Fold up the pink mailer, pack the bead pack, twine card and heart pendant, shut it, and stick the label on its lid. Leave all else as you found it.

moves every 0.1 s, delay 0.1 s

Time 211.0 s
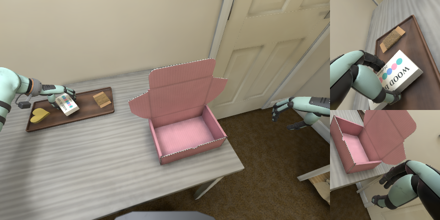C552 R580590307494600506429492569026t513520605i518558605m504559605e627585233 L394624354500600500429500429050t513492604i518429605m503429605e386590268 E500543

L515451486500503499500
L529460476500506499500e489492490
L542477464500508500500e490502483
L552492455499510499500e491508478
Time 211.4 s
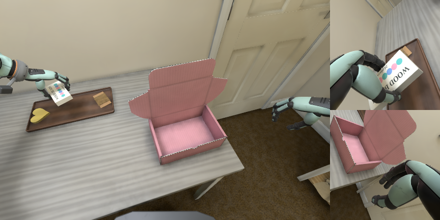C552 R580590307494600506429492569026t513520605i518558605m504559605e627585233 L403602347499600501425500433050t513492604i518429605m503429605e379584263 E500543

L557498451499512499500e494510481
L558499451499512499500e497509485
L558499451499511498500e500507490
L558499452499511498500e503506497
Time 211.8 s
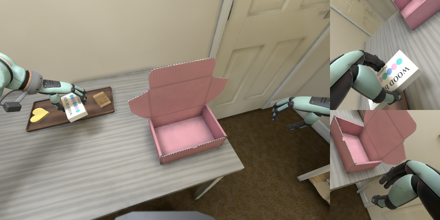C552 R579590307494600506429492569026t513520605i518558605m504559605e627585233 L425601328498600501416499445050t513492604i518429605m503429605e377586257 E500543

L560500456499511499500e508507507
L564499462499509499500e515508520
L569499474499506498500e526509535
L571499487499504498500e538510545
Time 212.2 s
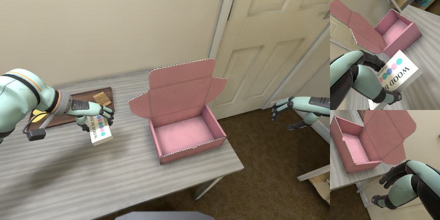C552 R580590308494600506429492569026t513520605i518558605m504559605e627585234 L452602310498600501409499458050t513492604i518429605m503429605e380589260 E500543

L566499497e544509544
L558500503e545507537
L551502506e544507529
L546502509e542507523
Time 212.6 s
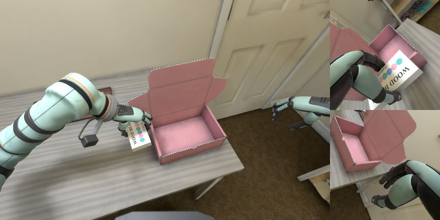C552 R579590307494600506429492570026t513520605i518558605m504559605e626585233 L483602308499600500408499461050t513492604i518429605m503429605e402593281 E500543

L543503511e541506519
L542503512e541505516
L543503513e541503513
L543504513e541501510
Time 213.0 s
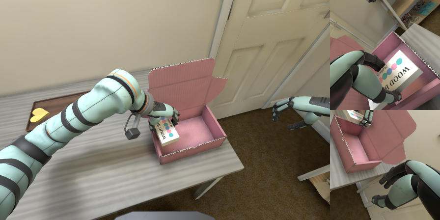C552 R579590307494600506429492569026t513520605i518558605m504559605e627584233 L500604313499600499408499461050t513492604i518429605m503429605e416594288 E500543

L542504513e541500508
L541504512e540499507
L537503511e536498505
L530502509
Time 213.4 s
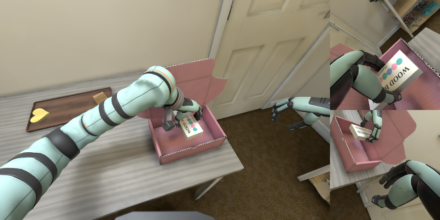C552 R579590307494600506429492570026t513520605i518558605m504559605e626585233 L518607319499600499408499461050t513492604i518429605m503429605e433593292 E500543

L517500504
L505499500
hold
hold
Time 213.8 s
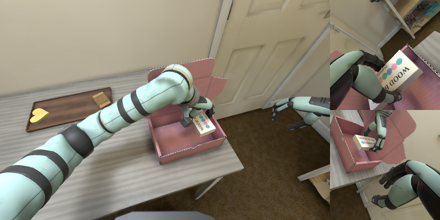C552 R579590307494600506429492569026t513520605i518558605m504559605e626585233 L526608321500600500408500461050t513492604i518429605m503429605e441592293 E500543

L499511502
L498526504e496508495
L497534504e492507495
L497536502
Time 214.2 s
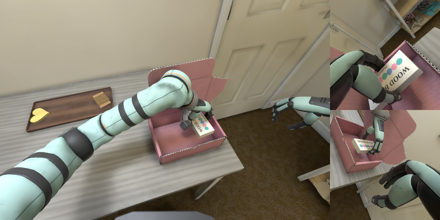C552 R579590307494600506429492569026t513520605i518558605m504559605e626585233 L526614323500600500408500461050t513492604i518429605m503429605e440595291 E500543

L498530500
L499523499
L500516499
L500511499
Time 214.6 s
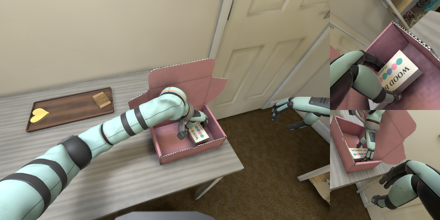C552 R579590307494600506429492569026t513520605i518558605m504559605e626585233 L526628324500600500408500461050t513492604i518429605m503429605e438599288 E500543

L499505499
Lt500489499i499506500m501504500
Lt500496500i500502500m500501500
Lt500501500i500499500m500499500
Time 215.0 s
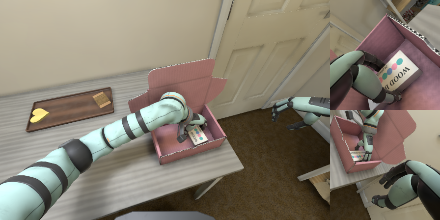C552 R579590307494600506429492569026t513520605i518558605m504559605e626585233 L526631324500600500408500461050t513492604i518429605m504429605e438601287 E500543

Lt500501500i500499500
Lt500502500i500498500m500498500
Lt500502500i500498500m500498500
Lt500506500i500495500m500495500
Li500495500m500495500
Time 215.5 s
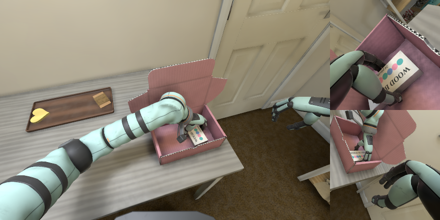C552 R579590307494600506429492569026t513520605i518558605m504559605e626585233 L526631324500600500408500461056t513495605i518426605m503426605e438601287 E500543

Li500496500
hold
hold
hold
L499484498
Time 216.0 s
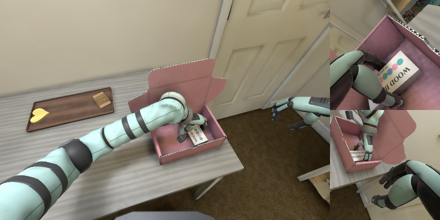C552 R579590307494600506429492569026t513520605i518558605m504559605e626585233 L526631324500600500408500461066t513500605i518422605m503422605e438601287 E500543

L499467498
L500455498
L498449497
L488451493
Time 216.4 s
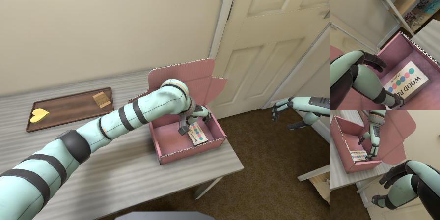C552 R579590307494600506429492569026t513520605i518558605m504559605e626585233 L526616323500600500408500461066t513500604i518422605m503422605e438596291 E500543

L475458489
L455474484
L439489478e446503489
L432496476e440505480
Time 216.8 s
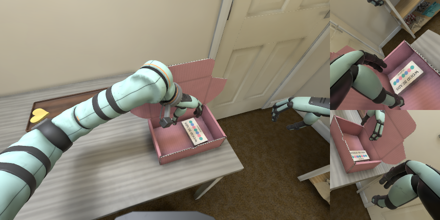C552 R579590307494600506429492569026t513520605i518558605m504559605e626585233 L511602317501600501408501461066t513500604i518422605m503422605e427588294 E500543

L431497476e438501473
L432498479e439497467
L431498483e440494460
L429499490e444491454
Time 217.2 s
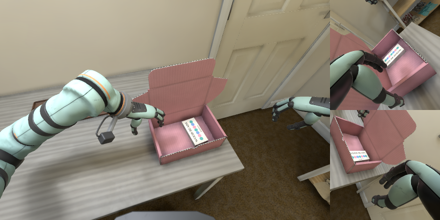C552 R579590307494600506429492569026t513520605i518558605m504559605e627585233 L482601308501600501408501461066t513500605i518422605m503422605e400589282 E500543

L430499499t500501500i500499500m500499500e452488452
L435500516499498501500e467488462
L443500535499496501500e483491480
L454501551499494501500e498495502
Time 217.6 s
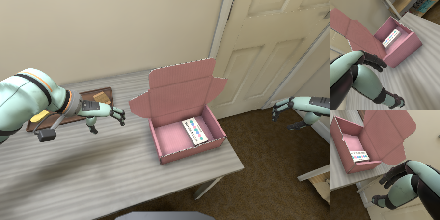C552 R580590308494600506429492569026t513520605i518558605m504559605e627585234 L450601315501600500409501459067t513501604i518421605m503421605e379585262 E500543

L464501560500492501500e509497518
L469500564501492501500e515496526
L470500565501492501500e520495531
L470501564501492501500e524494533
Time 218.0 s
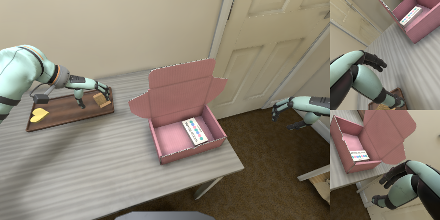C552 R579590307494600506429492570026t513520605i518558605m504559605e627585233 L437601339501600499413500450067t513501604i518421605m503421605e382583268 E500543

L471504561501492501500e526492534
L476515551502493501500e526496528
L482526539502494502500e525502520
L489530521
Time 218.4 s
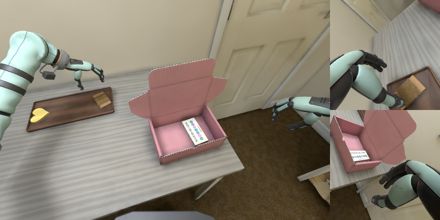C552 R579590307494600506429492570026t513520605i518558605m504559605e627585233 L425608365501600499419500441068t513501604i518421605m503421605e396581284 E500543

L496529505
L499518499
hold
hold
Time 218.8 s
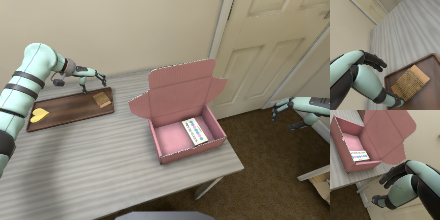C552 R579590307494600506429492569026t513520605i518558605m504559605e627585233 L424616367500600500420500440068t513501604i518421605m503421605e398584284 E500543

hold
L498511501500496500500t500501500i500499500m500499500
L497523503500493500500
L498525503500494500500m500499500
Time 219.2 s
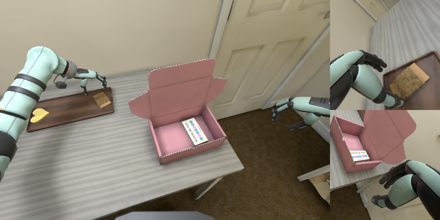C552 R579590307494600506429492569026t513520605i518558605m504559605e627585233 L424621368500600500423500436069t512502604i518420605m503420605e399586283 E500543

L498522501500496500500
L499519499
L500516499t500497500i500503500m500503500
L500509500t500491500i500509500m500509500
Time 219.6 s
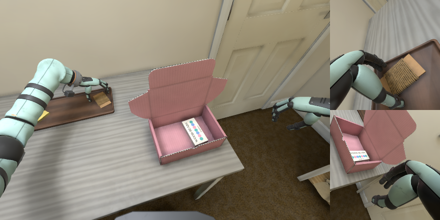C552 R579590307494600506429492569026t513520605i518558605m504559605e627585233 L423630368500600499426500433069t512502604i518420605m503420605e400589282 E500543

L501502500501500500500t500488500i500512500m500512500
Lt500498500i500501500m500501500
Lt500494500i500503500m500502500
Lt501489500i500506500m500502500
Lt501485499i500509499m500505499
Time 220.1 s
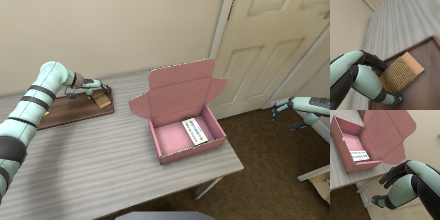C552 R579590307494600506429492569026t513520605i518558605m504559605e627585233 L424632369500600500426500433054t513494605i518428605m503427605e401590282 E500543

Lt501488499
L500498499t500487498i499510499m500507499
hold
Lt500486499
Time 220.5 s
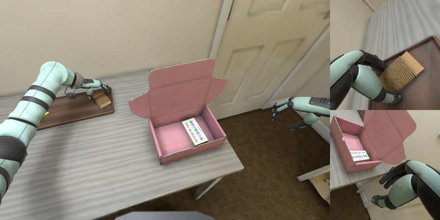C552 R579590307494600506429492569026t513520605i518558605m504559605e627585233 L424632369500600500426500433051t513492605i518429605m503428605e401590282 E500543

Li500509500m500505500
hold
L500496499
L500484499
L500469499
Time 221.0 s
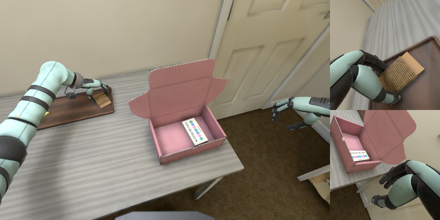C552 R579590307494600506429492569026t513520605i518558605m504559605e627585233 L424631369500600500426500433051t512492605i518430605m503428605e401590282 E500543

L500455499
L501448496
L505450486500502500500
L511457473500504500500
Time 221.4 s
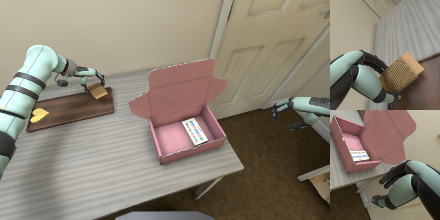C552 R579590307494600506429492569026t513520605i518558605m504559605e627585233 L424614368500600500426500433050t512492605i518430605m503428605e397583283 E500543

L518474456499507499500
L525489441499509499500
L528496435499510499500
L528499434499511499500e481508471
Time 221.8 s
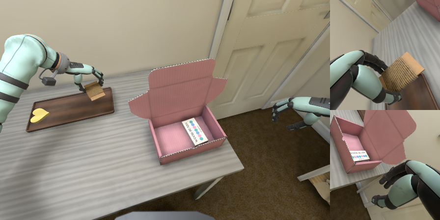C552 R579590307494600506429492569026t513520605i518558605m504559605e627585233 L432602350499600501420500440050t512492605i518430605m503428605e387582274 E500543

L528500434498511499500e485507473
L530500435498510499500e488504477
L537499440498510499500e495503487
L545499448498509499500e504505503
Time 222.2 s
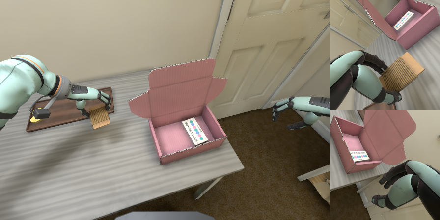C552 R580590307494600506429492569026t513520605i518558605m504559605e627585233 L445601322499600501412500453050t512492605i518430605m503428605e379585262 E500543

L557500466499506499500e520508525
L565501485e536511541
L561501499e543510542
L553502506e543509535
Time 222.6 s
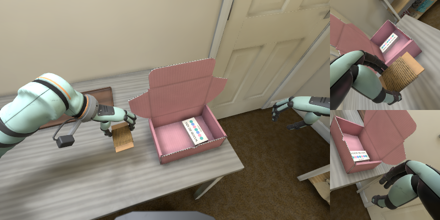C552 R580590308494600506429492569026t513520605i518558605m504559605e627585234 L469602307499600501408499461050t512492605i518430605m503428605e387588271 E500543

L545504510e541509527
L541506513e539509521
L539507515e538509517
L537507516e537507514
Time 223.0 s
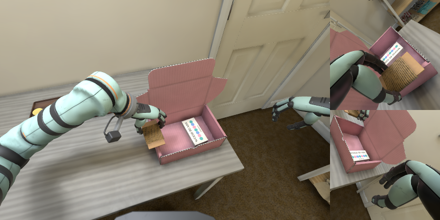C552 R579590307494600506429492569026t513520605i518558605m504559605e627585233 L490604311499600500408499461050t512492605i518430605m503428605e405591284 E500543

L533506514e533506510
L527505512e527504507
L515503506e516503503
hold
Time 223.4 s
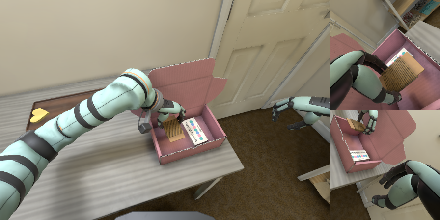C552 R579590307494600506429492569026t513520605i518558605m504559605e626585233 L505608318499600500408499461050t512492605i518430605m503428605e420593289 E500543

hold
hold
L500512498
L501526497
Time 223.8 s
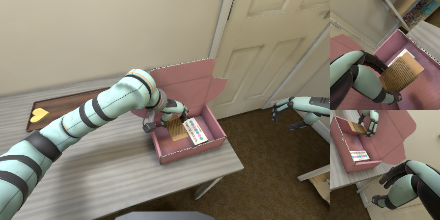C552 R579590307494600506429492569026t513520605i518558605m504559605e627585233 L505608318500600500408500461050t512492605i518430605m503428605e420593289 E500543

L501534496
L499537497
L499531498e502518484
L499523498e503513488
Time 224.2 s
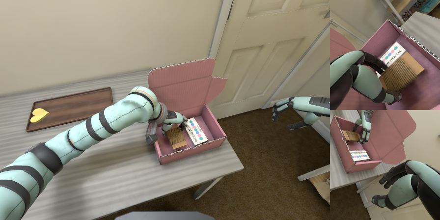C552 R579590307494600506429492569026t513520605i518558605m504559605e626585233 L506624317500600500408500461050t512492605i518430605m503428605e420603281 E500543

L499516499e502509492
L499511499e502506494
L499506499
Lt501489499i500507499m500504499
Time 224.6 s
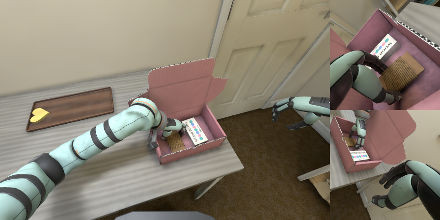C552 R579590307494600506429492569026t513520605i518558605m504559605e626585233 L506631317500600500408500461050t512492605i518430605m503428605e420606278 E500543

Lt500496500i500502500m500501500
Lt500501500i500499500m500499500
Lt500501500i500499500m500498500
Lt500502500i500498500m500498500
Lt500502500i500497500m500497500
Lt500506500i500494500m500494500
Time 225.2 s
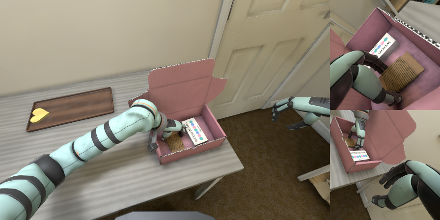C552 R579590307494600506429492569026t513520605i518558605m504559605e626585233 L506632317500600500408500461056t512495605i518427605m503426605e420606278 E500543

Li500494500m500494500
hold
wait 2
Lm501500500
hold
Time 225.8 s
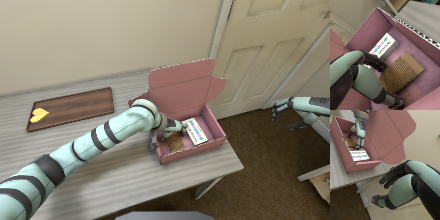C552 R579590307494600506429492569026t513520605i518558605m504559605e626585233 L506632317500600500408500461067t512500605i518421605m503420605e420606278 E500543

hold
L499482499
L500465498
L500454498
L497448497
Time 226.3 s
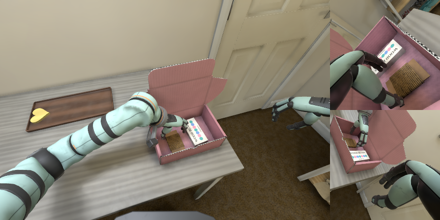C552 R579590307494600506429492569026t513520605i518558605m504559605e626585233 L506622317500600500408500461067t512500605i518421605m504420605e420603281 E500543

L485451492
L469459486e474478507
L450473481499499500500e457487490
L435488479499497500500t500503500i500497500m500497500e443492473
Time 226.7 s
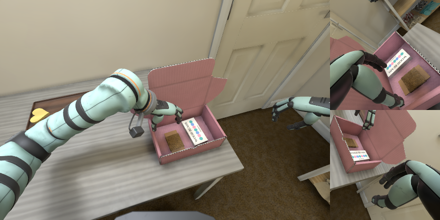C552 R579590307494600506429492569026t513520605i518558605m504559605e626585233 L493602311500600501408501460067t512500605i518421605m504420605e407591286 E500543

L428495488499491500500t501509499i500494500m500492500e439491461
L427497500499484501500i500493500m500492500e444489455
L428499511499479501500i500495499e453488454
L429500519499476501500t500502500e461488456
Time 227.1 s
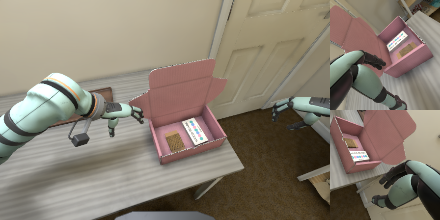C552 R580590308494600506429492569026t513520605i518558605m504559605e627585233 L462601311501600500419501441081t513509604i518414605m504413605e384587267 E500543

L429500522499474501500e469487459
L428500522500474501500i500499500e475487462
L428500521500474501500e481489467
L428500521500473501500e487491473
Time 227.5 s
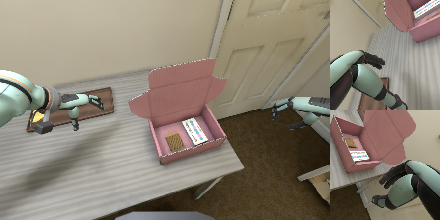C552 R579590307494600506429492569026t513520605i518558605m504559605e627585233 L435601320501600500444500417081t513509604i518412604m504412605e374583253 E500543

L428500522500473502500e491492479
L428500522500474502500e494494486
L428500522501474501500e496495492
L427501521501473501500e497495497
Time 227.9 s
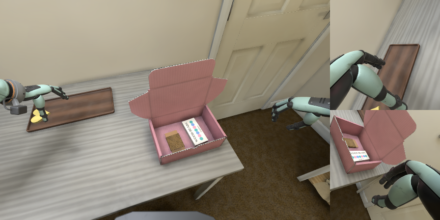C552 R580590308494600506429492569026t513520605i518558605m504559605e627585234 L400601331501600500485500401081t513509604i518412605m504412605e369579243 E500543

L427501521500473502500e499496504
L430503521500474502500e502498510
L440513517501477502500e505505511
L453524512501482502500
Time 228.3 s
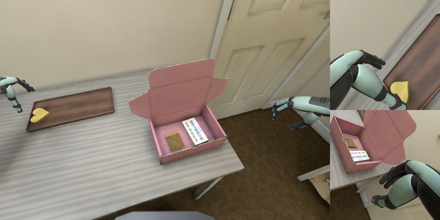C552 R580590308494600506429492569026t513520605i518558605m504559605e627585233 L373603340501600500519499402081t513509604i518412605m504412605e369578245 E500543

L474531506501490502500
L491530501
L498519499500499501500
hold
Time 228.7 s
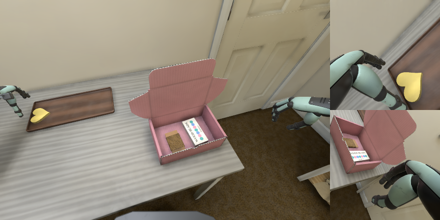C552 R580590307494600506429492569026t513520605i518558605m504559605e627585233 L364616342501600500531500405081t513509604i518412605m504412605e372584247 E500543

hold
hold
L501511501500501500500t500501499i500499499m500498500
L502524503
L501525502500501500500t500501500
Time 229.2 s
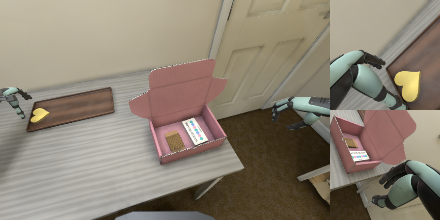C552 R580590308494600506429492569026t513520605i518558605m504559605e627585234 L364620343500600500530500405081t513509603i518413605m504411605e374586248 E500543

L501521501
L501519500
L500516499
L500509498
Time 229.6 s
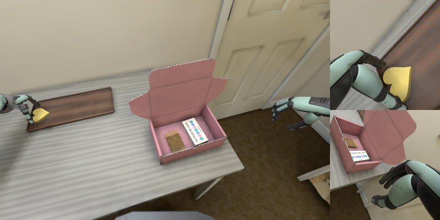C552 R580590307494600506429492569026t513520605i518558605m504559605e627585233 L364629344500600499530499404081t513511603i518415605m504410605e376590248 E500543

hold
hold
Lt500498501i500501500m500503500
Lt500492501i500506500m500509500
